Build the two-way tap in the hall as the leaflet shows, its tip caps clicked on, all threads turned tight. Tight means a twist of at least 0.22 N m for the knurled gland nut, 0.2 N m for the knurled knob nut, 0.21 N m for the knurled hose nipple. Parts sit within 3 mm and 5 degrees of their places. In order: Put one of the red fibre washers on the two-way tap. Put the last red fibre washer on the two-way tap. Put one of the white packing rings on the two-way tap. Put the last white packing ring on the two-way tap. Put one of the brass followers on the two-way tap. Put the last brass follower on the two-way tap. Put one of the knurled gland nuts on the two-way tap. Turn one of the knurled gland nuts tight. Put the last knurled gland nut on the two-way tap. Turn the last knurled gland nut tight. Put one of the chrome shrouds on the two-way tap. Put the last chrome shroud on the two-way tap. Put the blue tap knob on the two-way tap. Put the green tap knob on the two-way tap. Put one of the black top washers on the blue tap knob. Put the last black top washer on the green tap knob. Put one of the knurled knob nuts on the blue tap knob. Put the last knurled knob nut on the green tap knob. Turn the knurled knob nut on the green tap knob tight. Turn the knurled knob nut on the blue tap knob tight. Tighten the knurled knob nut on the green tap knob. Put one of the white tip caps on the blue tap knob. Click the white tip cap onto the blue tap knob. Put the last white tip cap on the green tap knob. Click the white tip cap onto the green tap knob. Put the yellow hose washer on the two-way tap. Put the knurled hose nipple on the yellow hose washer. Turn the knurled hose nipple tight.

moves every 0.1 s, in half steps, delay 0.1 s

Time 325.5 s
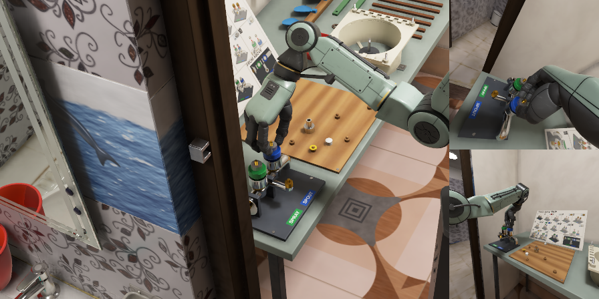C543 R497793571496600497434495425026t521534648i531579649m508579649r487549579e582762551

R500500500499474498500i500504501m500504501
Rt499499500
Ri500499500m500499500
R502498499t500501500
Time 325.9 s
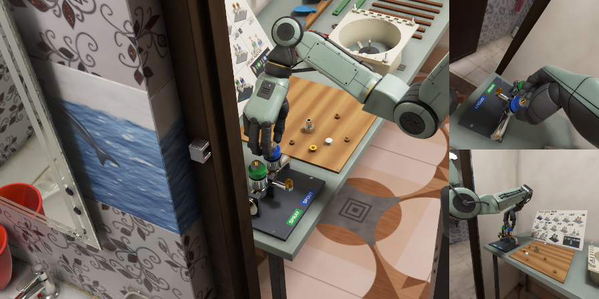C543 R497793571497600496444495418034t519530649i531583650m508583650r487549580e579760553

hold
Rt500502500i500497500m500498500
Rt500506500i500494500m500495500
R500500500500502500500i500494500m500495500
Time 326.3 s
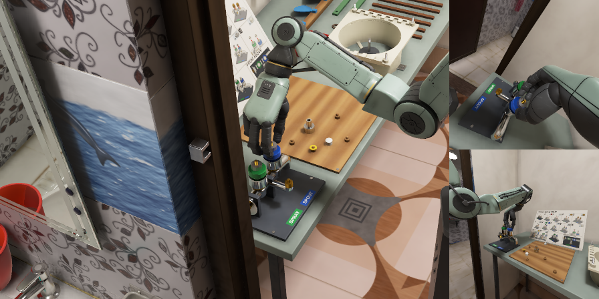C543 R497793571497600496443495418030t519531649i531580650m508581650r487549580e579760553

Rt500505500i500494500m500495500
R500502500500502500500t500505500i500494500m500495500
Rt500501500i500498500m500495500
R500502500500506500500m500495500
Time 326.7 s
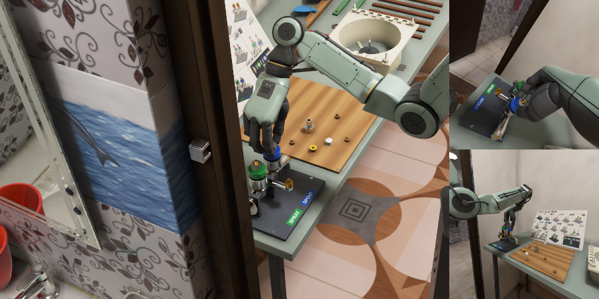C543 R497793571497600496442495419020t519535649i531574651m508574650r487549580e579760553

R500502500500520500500t501511497i499492498m500496498
R500502500500538500500t503531489i497483494m499489494r500500497
R500502500500554500500t506547478i496476490m499481489
R502502499500566500500t508550474i495473488m499479488r500500496
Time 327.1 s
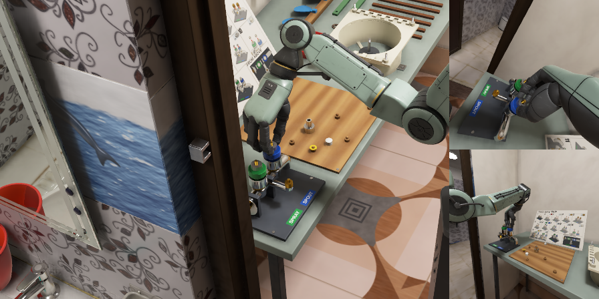C543 R497793571496600497423495437016t518537648i532573651m508572649r487549577e585763548

R502500499500570500500t509549475r500500497
R502500496500570500500m496478489r500500497
R501500494501570502500t514547476i487480490m494476487r500500497
R498500497501572502500m498476488r500501497
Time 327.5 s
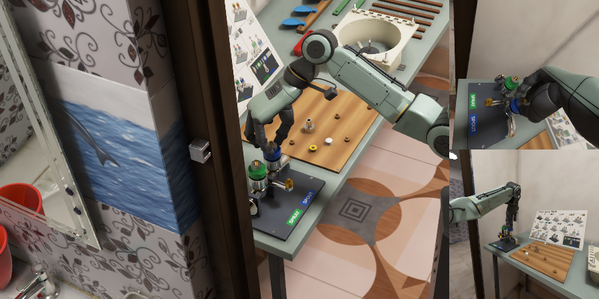C543 R498793571495600498401495486009t518541647i537569650m502570648r487549573e597768538

R492500503503570500500i490476488m504479489r500501497
R494502499503564500500t505546476i495467485m500479489r500501497
R497500492503562500500
R498500491503562500500t498549474i501469486m497484491r500501497
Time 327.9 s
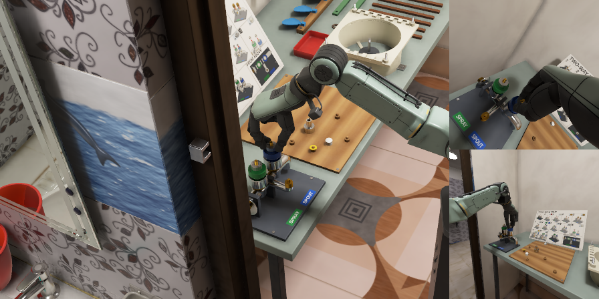C543 R497793572496600501405495530015t528538649i528575651m510568648r487550570e602769533

R496500491501560502500
R494500492501554502500
R495500496501538502500t502548475i497469486r500501500
R496500498500518500500
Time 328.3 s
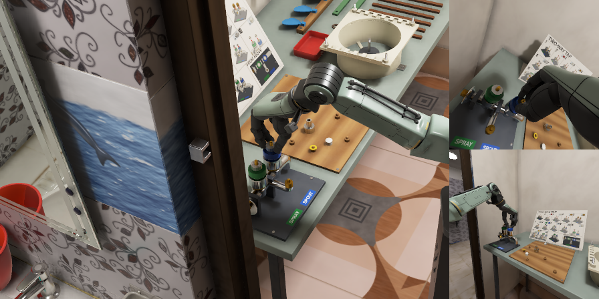C543 R498793571496600503426495567015t522538649i529575651m508570649r487551567e602769531

hold
hold
R496500498502522499500
R494500499502546499500t502548475
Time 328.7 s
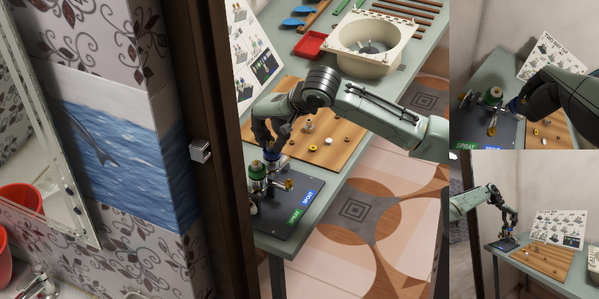C543 R498793571496600503431495572015t522538649i528575651m508570649r487552568e602769531

R493500498500554500500
R494500499500556500500
R494500499500556500500
R494500499500554500500
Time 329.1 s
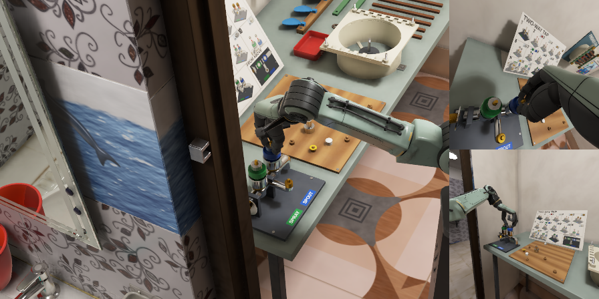C543 R497793571498600505470495595015t517539648i528575651m508571649r487552568e592767530

R496500501499554498500
R496500501499552498500
R496500501500532497500
Rt511546477m499480490
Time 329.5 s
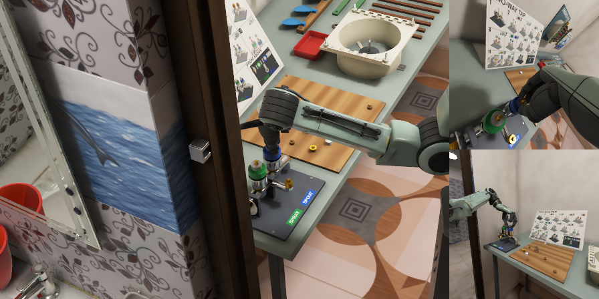C543 R497793571500600506504494600014t513540647i529574651m508572649r487552568e582764530

hold
R498498501498500501500
Rt513546477m496479490
hold
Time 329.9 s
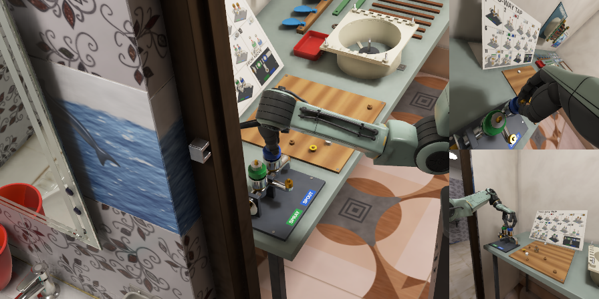C543 R498793571500600506504494600014t513540648i529574651m511571649r487552568e582764530

Rt510536485i498477491m497484492
R496500501t503513497i500492498m500494498
Rt500499500i499500500m501500500
R496500501499498498500i499501500m501501500
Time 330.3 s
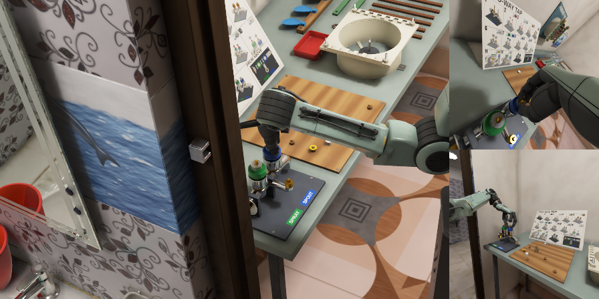C543 R498793571500600506504494600015t513538648i530573651m510572649r487552568e582764530

R496500501499496498500i499502500
R497500500500496500500t501501500m501501500
R499500498500494500500t501499500i500503500m501502500
R499500498500476500500t504495500i501506500m500507500r500499503
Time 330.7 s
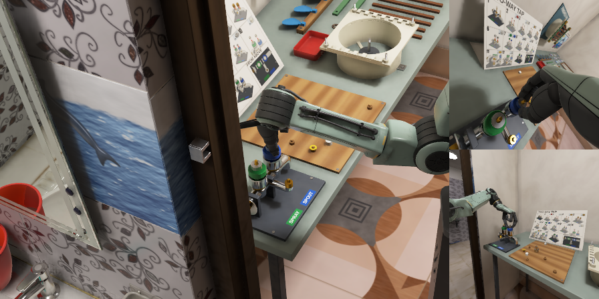C543 R497793571501600505501495600020t512536648i529576651m511575650r487552568e582764530

R498500501498456501500t506492500i501507499m498510499r500499506
R501502502498438501500t506493500i501504499m498508500r500499506
R503500500500428500500t504497500m498502500r500499506
R504498499501426502500t501501501i501500500r500498505
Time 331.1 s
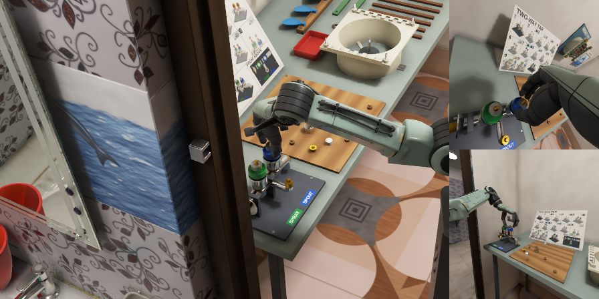C543 R497793571499600505465495593035t519529648i530582650m510584649r487550574e590767530

R503500500500430503500r500498505
R501502502498434501500m499499501
R500500500500436500500t500501500
R500500500501438502500
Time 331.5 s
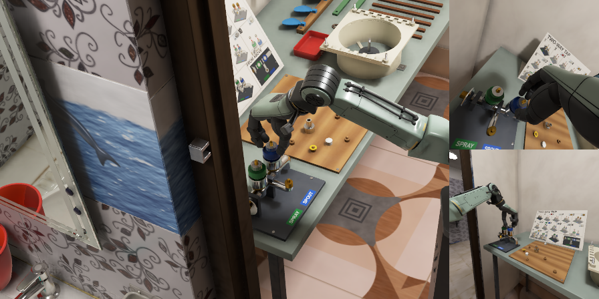C543 R497793571497600503418495557033t519530649i531582650m508582650r487548580e602769531

R501500502500438503500
R501500502498438501500
R501500502498440501500
R500500503497440500500
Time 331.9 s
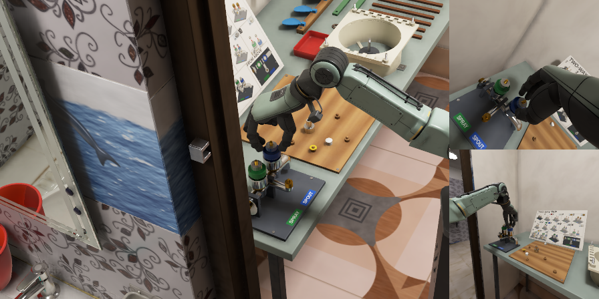C543 R497793571494600501401494513033t519530649i531582650m508582650r487548580e602769534

R500500503499446498500
R500500503500468500500
hold
R502500499500498500500
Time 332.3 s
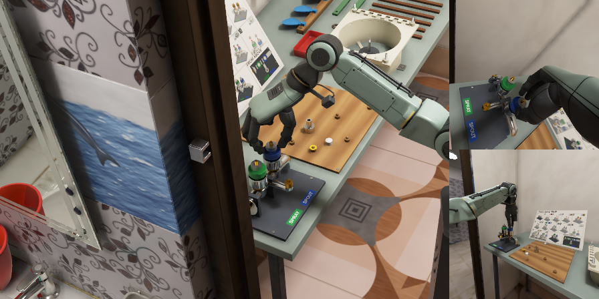C543 R497793572494600500401494487033t519530649i531582650m508582650r487548580e598768538

hold
hold
Rt500503500i500498500m500498500
Rt500506500i500495500m500494500
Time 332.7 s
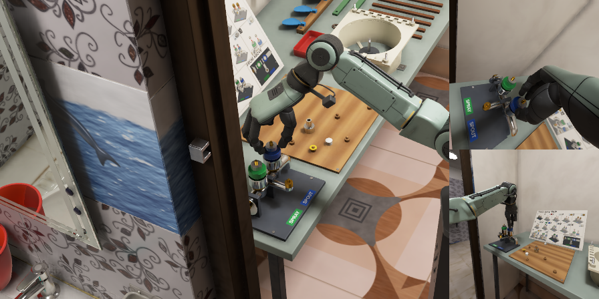C543 R497793571494600500401494487032t519530649i531582650m508582650r487548580e598768538

Ri500495500
Rt500506500i500495500m500494500
Rt500506500i500495500m500499499
Rt500501499i500495500
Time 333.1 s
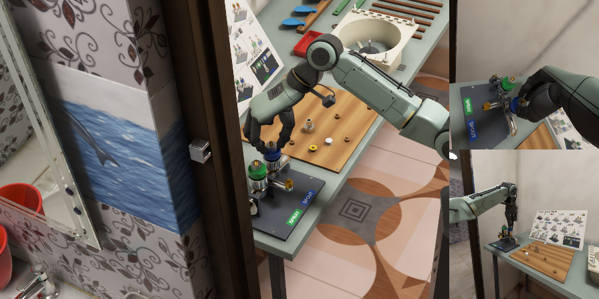C543 R497793571494600500401494487023t519535649i531576650m508578651r487548580e597768538

Rt501504499i500499500m500496499
Rt502522493i498491497m500488496r500500498
Rt504536486i497484493m499482492r500500496
Rt506542482i497479492m499483492
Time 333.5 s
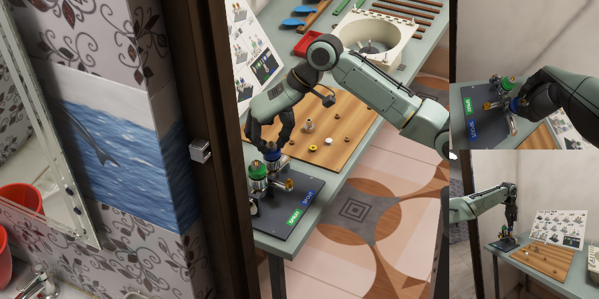C543 R497793571495600500401495487016t518538648i530575650m508572649r487548578e598768538

R499500498500502500500t507544479i497477490m499482491r500500496
R499500498500516500500t508547476i496474489m499480490r500500497
R498500497500530500500r500500497
R498500497500536500500r500501497
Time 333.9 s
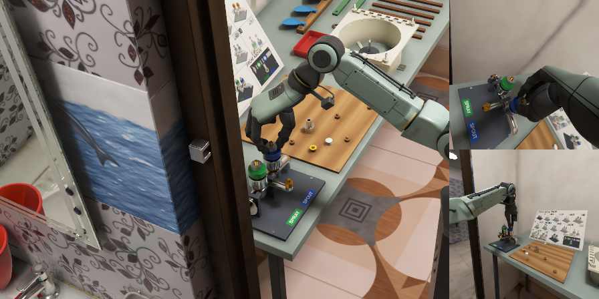C543 R497793571495600500400495495015t518539648i531575650m508572648r487548574e598768537

R498500497500538500500r500501497
R497500500500540500500
R497500500500538500500r500501497
R496500498501538502500
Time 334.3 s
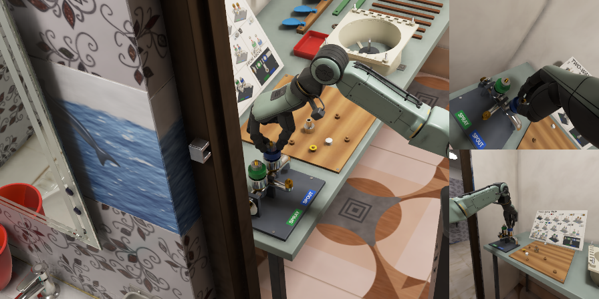C543 R498793571495600501404495527015t518539648i531575650m508572649r487550570e603769533

R496500498500538500500
R497500500500538500500t509547476r500502499
R497500500502538499500
R497500500502540499500
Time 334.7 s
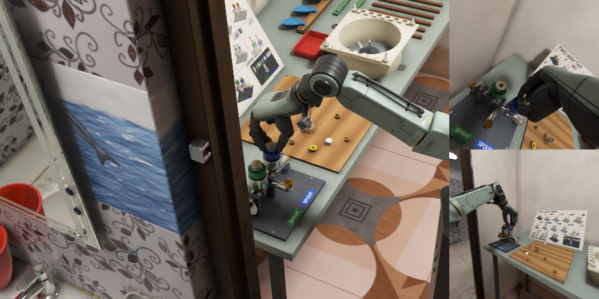C543 R498793571495600502414495551015t517540648i531575650m508572649r487551568e604769531

R496500501500536500500
R496500501500522500500
hold
hold
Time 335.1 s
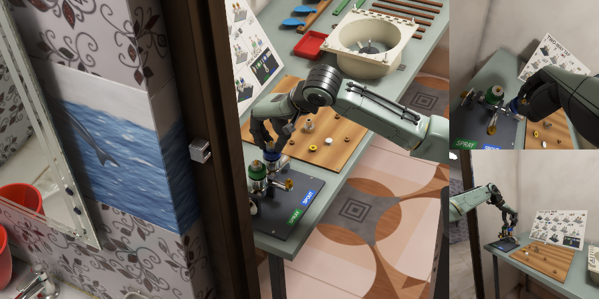C543 R497793571496600503426495567015t517539648i531574650m508572649r487552567e602769531

R496500501500518500500t511547476
R496500501500534500500
R496500501502538499500
R496500501502538499500
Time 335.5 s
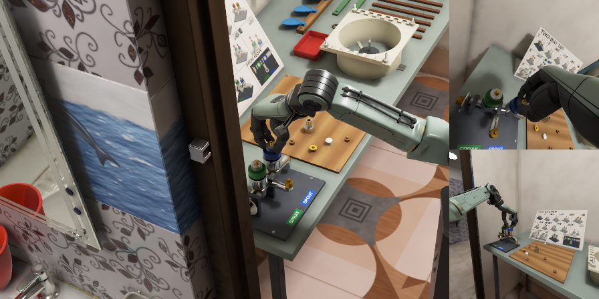C543 R498793571497600504440495580015t518539648i531575650m508572649r487552567e599768530

R497500502500538500500i495473488
R497500502500536500500
R497500502500524500500
hold
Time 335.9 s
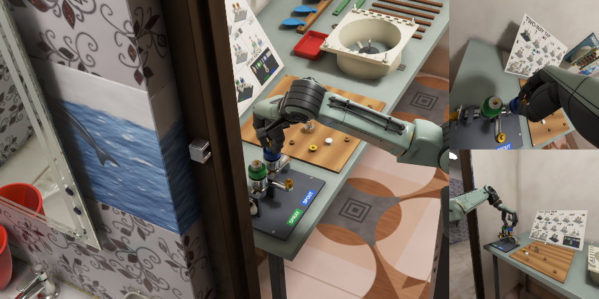C543 R497793571498600505460495591016t516539648i529575650m508572649r487552567e595768530

hold
Rt513547476
hold
hold
Rt507526491i499486495m499489495
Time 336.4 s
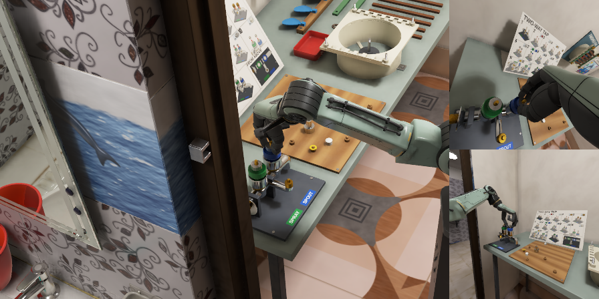C543 R497793571498600505461495592016t516539648i529575650m508572649r487552567e594768530

Rt499500500i500499500m500499500
Rt500499500i500501500m500501500
hold
Rt500501500i500502500m500501500
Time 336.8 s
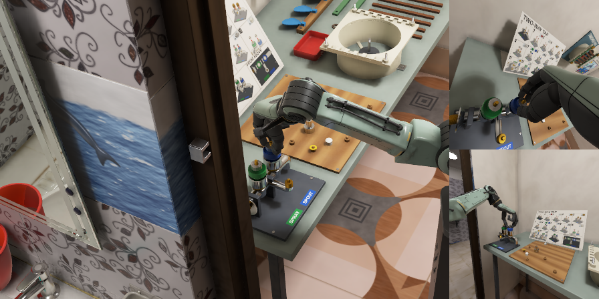C543 R497793571498600505461495592020t516536649i530576650m508574649r487552567e594767530

Rt500500499m500501500
Rt500496499i500505500m500505500r500500501
Rt502492499i500507500m500509500r500498505
R500500500t503492500i501505500m500507500r500499506
Rt503496501i501502500m500503501r500499506
